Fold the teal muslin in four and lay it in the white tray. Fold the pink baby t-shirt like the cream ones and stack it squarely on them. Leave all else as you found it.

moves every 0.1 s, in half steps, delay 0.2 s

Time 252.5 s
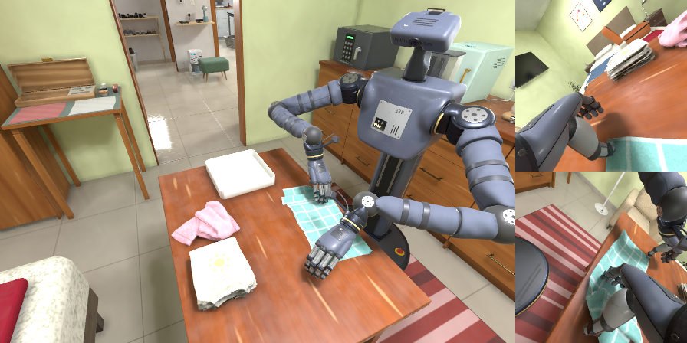C537 R561662433493599514538516409090t515494624i521599625m504599625r487600622l473597606e524620521 L544662351474594478573534560059t515490624i521416625m504416625r487415621l472414609e651620349

R494504515
R494504518500500497500
R495504521
R495502524 Lt501502500
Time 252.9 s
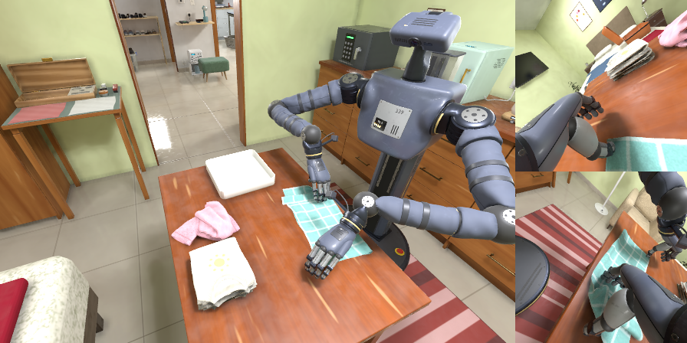C537 R560662436494599514538516409090t515494624i521599625m504599625r487600622l473597606e525619525 L544662351474594478573534560059t515490624i521416625m504416625r487415621l472414609e651620349

R495502524
R495502521
R495504521
R497504522
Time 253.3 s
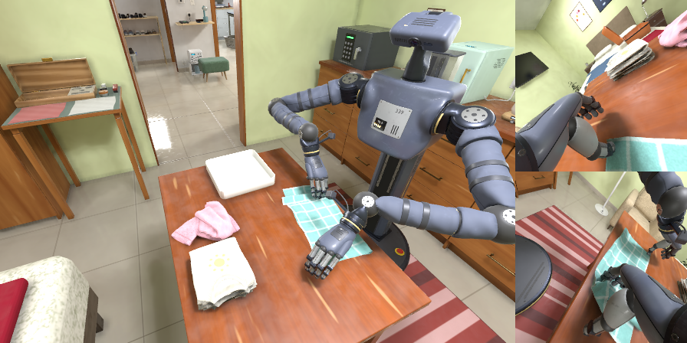C537 R559663441495599514538515409090t515494624i521599625m504599625r487600622l473597606e525618531 L544662351474594478573534560059t515490624i521416625m504416625r487415621l472414609e651620349

R498502523
R501502523 Lt500502500
R501502523
R501504523
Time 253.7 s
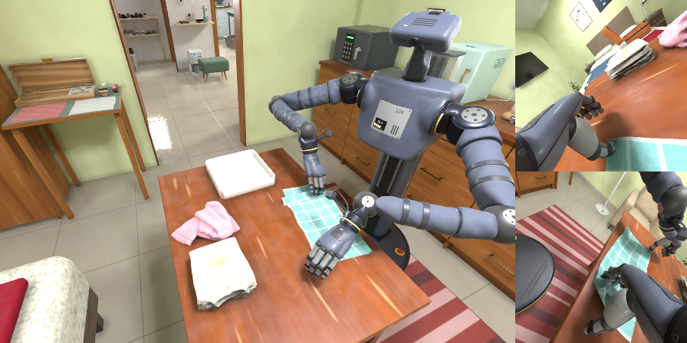C537 R558662445495599514538515409090t515494624i521599625m504599625r487600622l473597606e526617536 L544662351474594478573534560060t515490624i521416625m504416625r487415621l472414609e651620349

R501504523
R501502523
R498502523
R498502523
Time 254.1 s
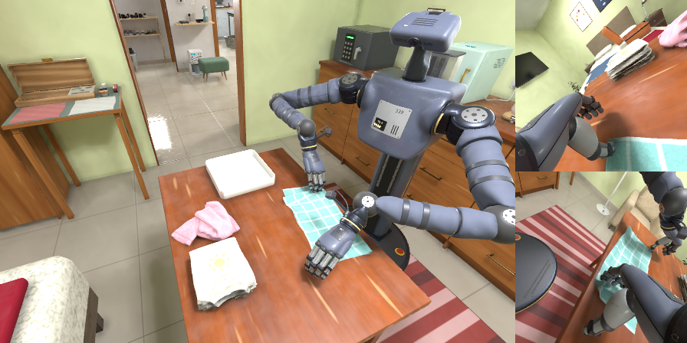C537 R558663450495599514538515409090t515494624i521599625m504599625r487600622l473597606e527616541 L544662351474594478573534560060t515490624i521416625m504416625r487415621l472414609e651620349

R497504522
R497504522
R497502522
R496502519 Lt500502501
